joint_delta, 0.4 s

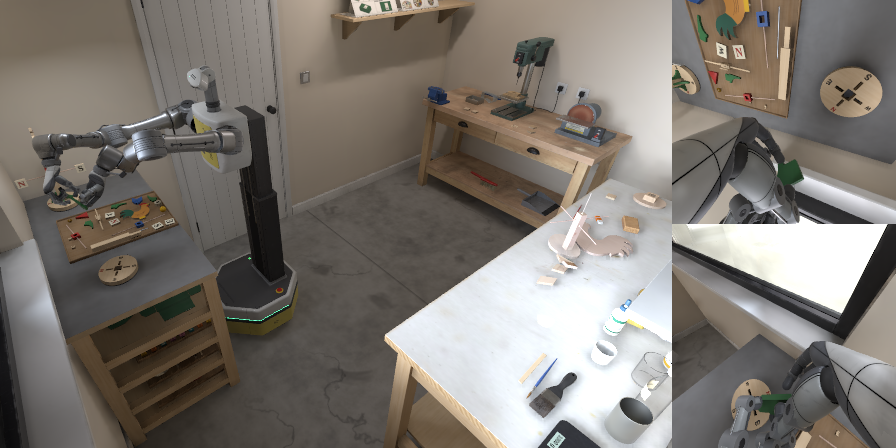R joints 82 20 -43 64 78 -85 46, 739 72 1200, -46 31 -83, 87 36 -35, 10, tips 17 32 123, 18 70 123, 7 47 80, -11 44 71. L joints 105 42 -107 113 50 -68 -18, 717 86 1170, 81 52 -27, -10 58 81, 20, tips 15 -25 122, 18 -74 123, 7 -48 68, -12 -47 60. Torso joints 821. Base. Camera 750 1804 2081, -50 -63 -59, -78 62 0

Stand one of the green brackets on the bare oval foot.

R497500500504499501503497t501503500i500497501m500501500r500500499 L500500500500500500500485t502487496i501509498m500500500r500500500 B500500500
